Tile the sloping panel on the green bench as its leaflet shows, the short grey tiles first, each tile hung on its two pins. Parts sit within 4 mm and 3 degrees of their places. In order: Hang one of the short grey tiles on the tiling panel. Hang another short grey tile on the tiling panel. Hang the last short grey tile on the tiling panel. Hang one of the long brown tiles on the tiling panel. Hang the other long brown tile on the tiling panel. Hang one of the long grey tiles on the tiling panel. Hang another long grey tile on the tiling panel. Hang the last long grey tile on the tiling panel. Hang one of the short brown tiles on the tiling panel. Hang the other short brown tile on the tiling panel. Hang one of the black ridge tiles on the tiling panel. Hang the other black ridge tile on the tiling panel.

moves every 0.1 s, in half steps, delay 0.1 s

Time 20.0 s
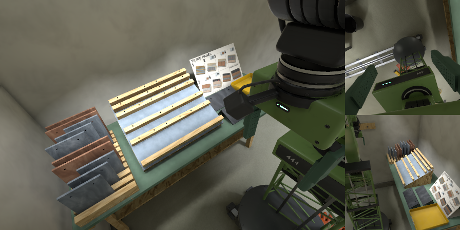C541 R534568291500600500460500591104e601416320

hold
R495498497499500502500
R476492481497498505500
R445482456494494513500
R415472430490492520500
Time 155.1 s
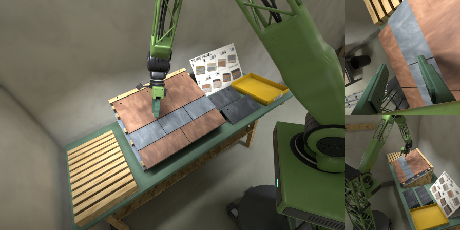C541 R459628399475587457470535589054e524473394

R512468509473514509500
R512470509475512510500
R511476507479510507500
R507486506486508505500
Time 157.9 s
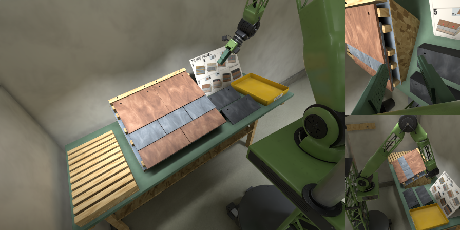C541 R558621495433573486541552575054e603473448

B500500443
B500500450
B500500459
B500500468
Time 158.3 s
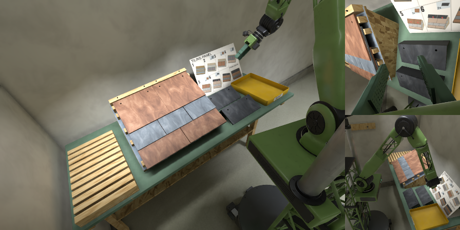C541 R586621503432573497553552567054e624473449

B500500477
B500500486
hold
hold
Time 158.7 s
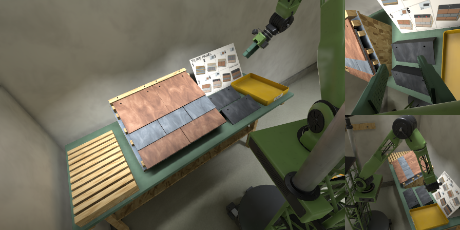C541 R596621505432573501557552564054e633473449

R500516500 B500500500
R500536500
R499564502
R498582499
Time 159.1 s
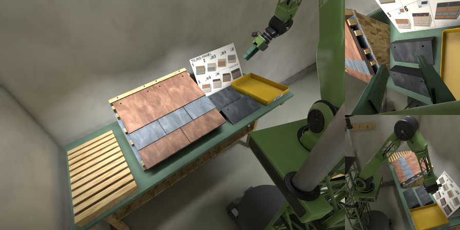C541 R596626505432573501557552564054e633476452

R500594500
R500600500
R500602500
R498602499
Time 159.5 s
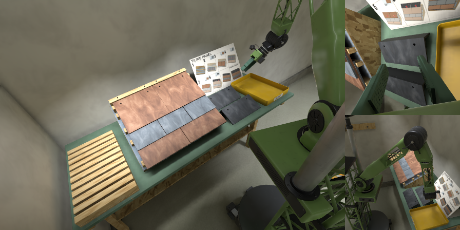C541 R596650505432573501557552564054e635493471

R500596500
R500586500
R500564500
R500542500
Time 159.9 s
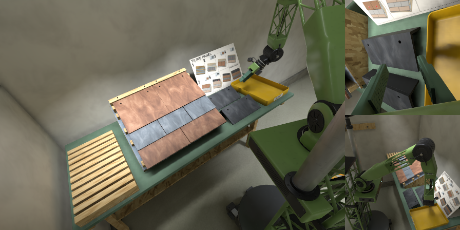C541 R596667505432573501557552564054e637506482

R500520500
hold
hold
hold
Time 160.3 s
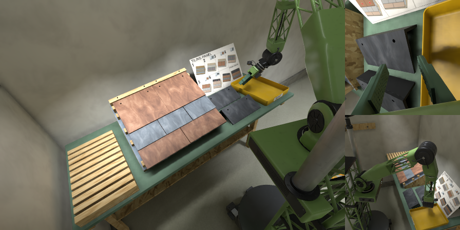C541 R596671505432573501557552564054e637511486

hold
hold
hold
R498498499
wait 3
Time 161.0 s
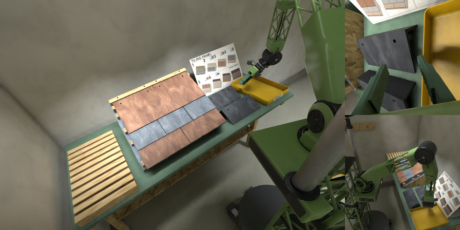C541 R596671505432573501557552564054e637510485

R488508505
R476514512
R460522518
R451528520
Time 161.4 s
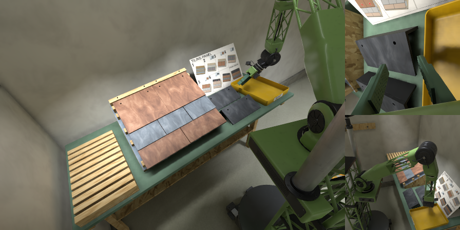C541 R592673507432573501557552564054e632513488

R454532517
R462532510
R469528506
R472528503
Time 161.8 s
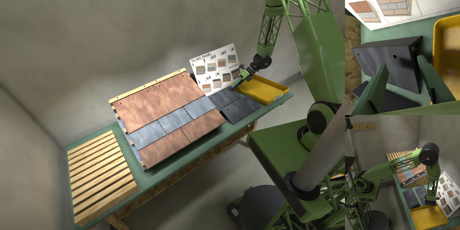C541 R583680510432573501557552564054e625520493

R477524500
R482518499
R489512501
hold
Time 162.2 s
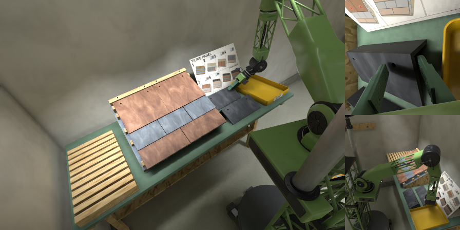C541 R578684510432573501557552564054e621523495

hold
hold
R500500500500502500460
R500500500500502500460
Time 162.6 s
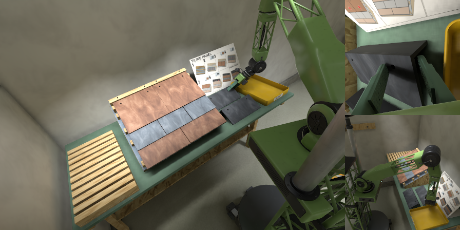C541 R578685510432573501557552564053e621523495

R500500500500500500460
R500500500500500500460
R500498500501500498490
R500500500501500498490
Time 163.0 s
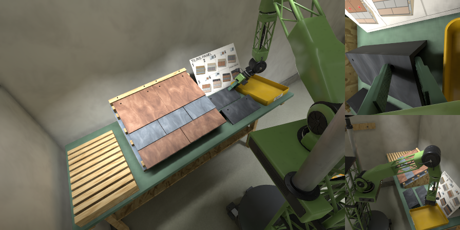C541 R578685510431573501557553563041e621524495

R500498500503500497490
R498486501503498495490
R494470498504494493490
R492460498505494491462
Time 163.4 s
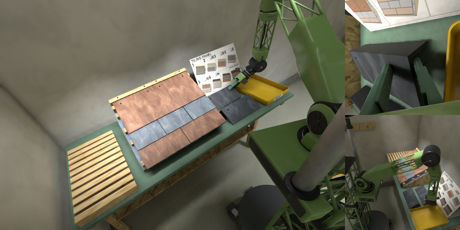C541 R578682510431572498554554565036e622523495

R489450495505492491500
R482436489502488492500
R475428485503486490500
R468422481501484488500
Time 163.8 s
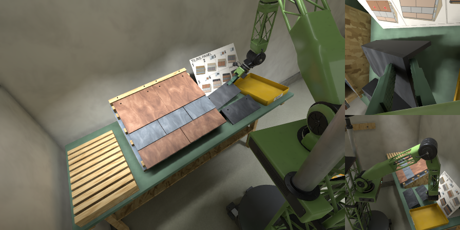C541 R574668507435575490549551571024e616508485

R461418477499484489500
R455422473497484489500
R451426468497484487500
R443434464495484486500
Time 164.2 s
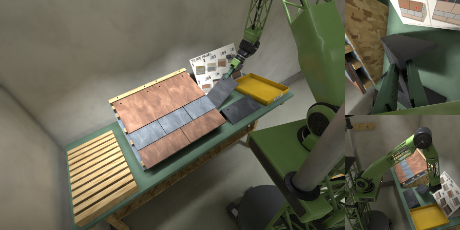C541 R566653501441578480543552574015e609497475

R440442461495486486500
R440452463503492480500
R440460463512494472500
R443470466517496469500
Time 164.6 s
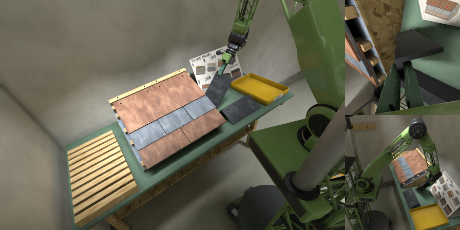C541 R551641492456586474544546577009e592483458

R450474472520500470500
R466452480516500477500
R484424491512502487500
R502400501503510497500
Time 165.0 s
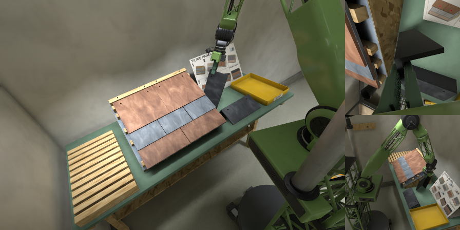C541 R543632487474595485551527581008e583473441

R511392511500518500500
R513400514498528501500
R509418513498534501500
R505430512498536501500
